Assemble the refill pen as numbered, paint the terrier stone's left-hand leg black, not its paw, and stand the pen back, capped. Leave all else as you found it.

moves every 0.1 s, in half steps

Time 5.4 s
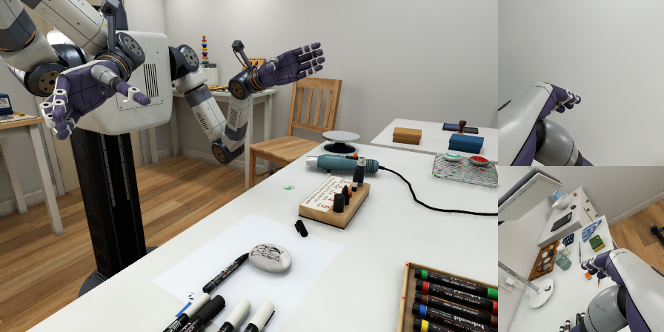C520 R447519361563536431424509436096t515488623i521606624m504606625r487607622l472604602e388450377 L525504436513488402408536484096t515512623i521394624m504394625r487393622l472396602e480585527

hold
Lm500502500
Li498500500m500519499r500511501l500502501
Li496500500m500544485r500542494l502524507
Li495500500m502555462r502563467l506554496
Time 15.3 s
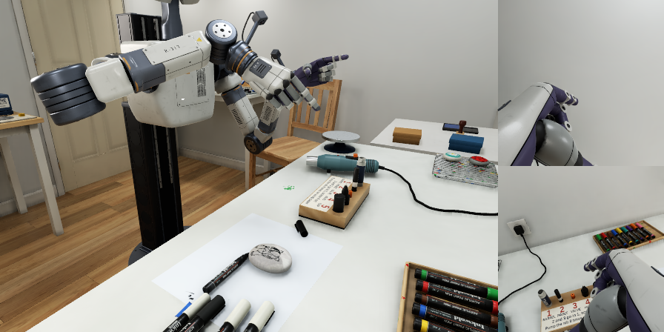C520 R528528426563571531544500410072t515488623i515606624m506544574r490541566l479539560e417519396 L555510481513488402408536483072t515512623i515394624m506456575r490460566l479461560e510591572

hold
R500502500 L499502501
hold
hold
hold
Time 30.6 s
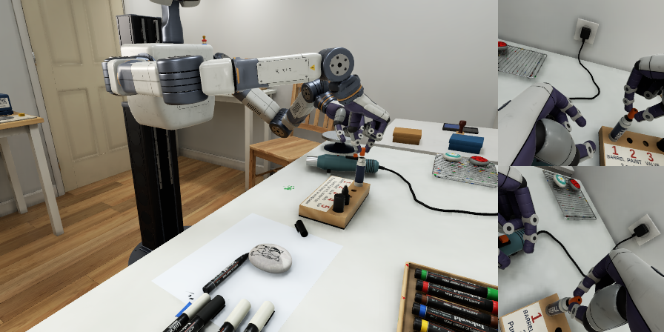C520 R570556431500600500599500511001t515534624i516555625m507545563r490542556l478542551e465514417 L570557458484564425402500521011t515472624i515435625m506456574r490459566l479461560e537571569

hold
R501504499
R501508499
R501510499
R500508500
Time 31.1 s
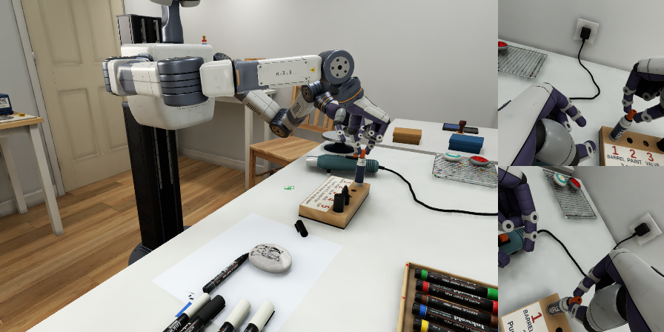C520 R571557431500600500599500511001t515534624i516555625m507545563r490542556l478542551e465515417 L571557458484564425402500521011t515472624i515435625m506456574r490459566l479461560e537571569

R500506500
R500506500
R500506500
hold
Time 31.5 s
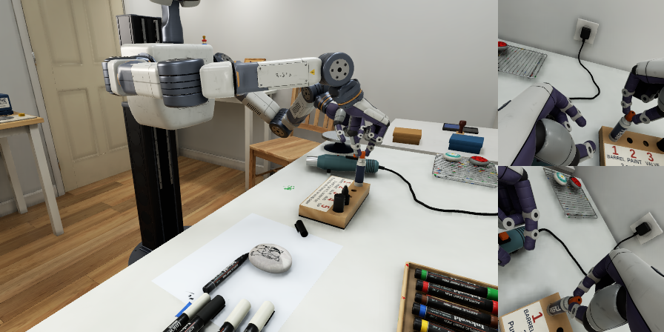C520 R571558431500600500599500511001t515534624i516555625m507545563r490542556l478542551e465515417 L571557458484564425402500521011t515472624i515435625m506456574r490459566l479461560e537571569

hold
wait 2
R500502500t502510497i501490497r500501500
Rt501503499i501497499
Rt500499500i500501500r500499500
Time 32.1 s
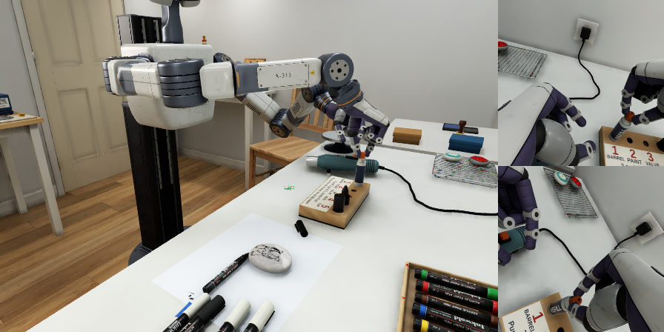C520 R571558431500600500599500511001t515534624i516556626m507545563r490543556l478542551e465516417 L571557458484564425402500521011t515472624i515435625m506456574r490459566l479461560e537571569

Rt500497500i500503500r500499500
Rt500495500i499505500
Rt500485500i499517499m500501503r500500503l500498504
Rt500489501i499514500m500499504r500499504l500499503
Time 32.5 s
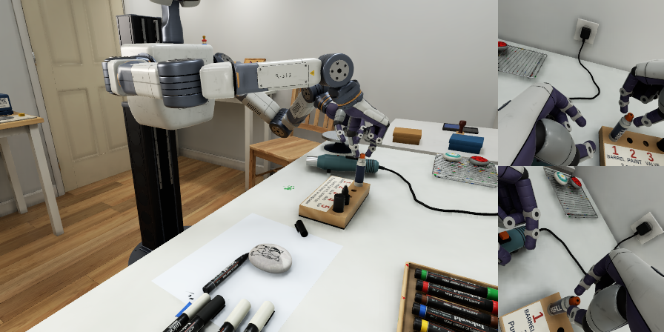C520 R571558431500600500599500511008t515530624i516560626m507545563r490542556l478542551e465516417 L571557458484564425402500521011t515472624i515435625m506456574r490459566l479461560e537571569

Rt500494500m499499508r500499507l501498506
Rm499499508l500500503
Rr500500504l500500503
Rl500500502
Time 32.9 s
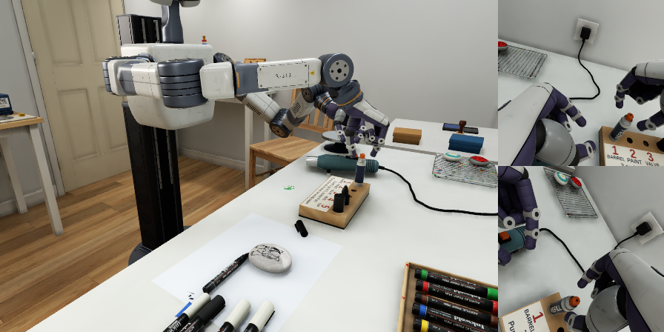C520 R571558431500600500599500511022t515521624i515573626m506543573r490540564l478540557e465516417 L570557458484564425402500521011t515472624i515435625m506456574r490459566l479461560e537571569

Rm500500502r500500502
R500496500
R500480500l501500501
R497462494500502500500r500500501
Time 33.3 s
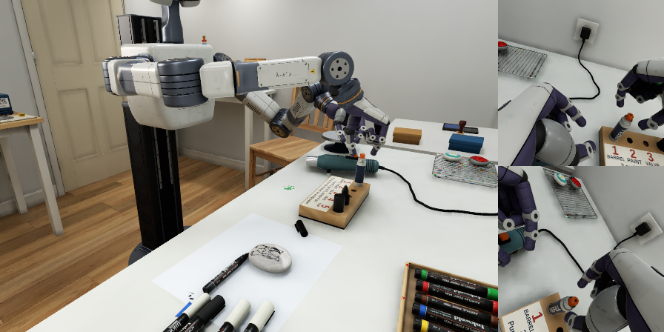C520 R570556431500600500599500511022t515521624i515573626m506543574r490540566l479540559e465515417 L571557458484564425402500521011t515472624i515435625m506456574r490459566l479461560e537571569

R476468464500508500500l500499501e475476480
R452488429500514500500l500499501
R434506402500518500500
R433510401500520500500
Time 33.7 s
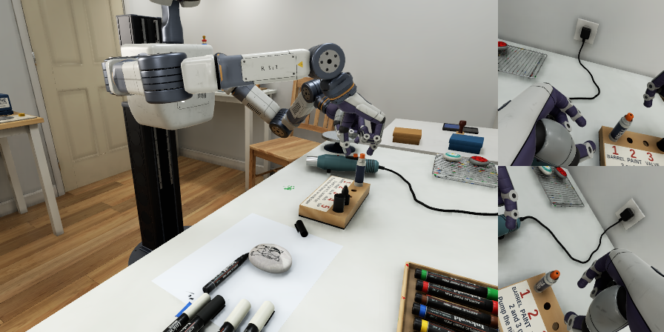C520 R562554418500600500600500502022t515521624i515573626m506543574r490540566l479539560e458513411 L570557458484564425402500521011t515472624i515435625m506456574r490459566l479461560e537571569

R440520410500518500500
R451532430500514500500
R471546456500508500500e468518481
R486552480e485518490
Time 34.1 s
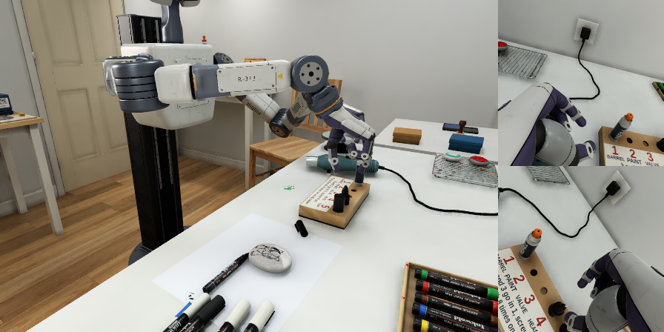C520 R554560406501600500600499494022t515521624i515573626m506543574r490540566l479539560e447516405 L570557458484564425402500521011t515472624i515435625m506456574r490459566l479461560e536571569

R497538497e500510497
R500522500
hold
hold
hold
